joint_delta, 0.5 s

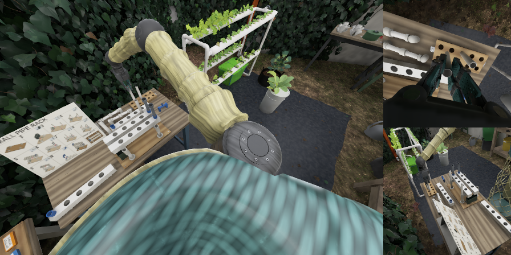R joints 102 23 26 48 -36 -59 10, 986 -409 190, 1 -1 -100, -12 -99 0, 15. Torso joints 797. Base. Camera 93 -58 852, 34 -44 -83, -80 -60 0

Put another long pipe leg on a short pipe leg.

R629496464725472567623485 B500500500
